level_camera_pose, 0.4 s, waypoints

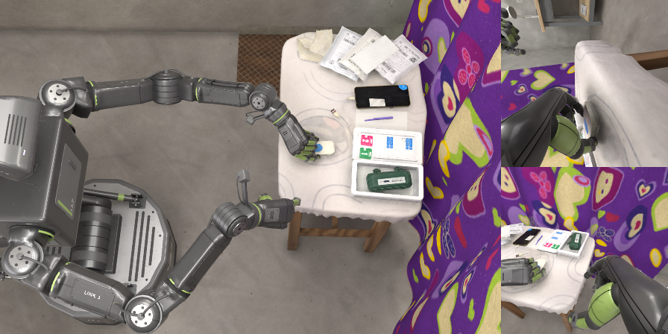R 29 1475 515, 8 83 54, 99 -1 -14, 45, tips 15 6 124, 15 87 125, 6 44 74, -10 41 66, -21 39 60. L 137 1594 711, 80 60 2, -4 1 100, 25, tips 15 -19 124, 15 -73 125, 6 -45 62, -10 -43 56, -22 -42 51. Camera 1610, -3 92 38, 100 3 0
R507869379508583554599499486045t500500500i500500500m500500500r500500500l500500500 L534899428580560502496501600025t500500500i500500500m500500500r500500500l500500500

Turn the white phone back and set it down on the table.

L535899428580560499501501600010t502478495i503521495m500501500
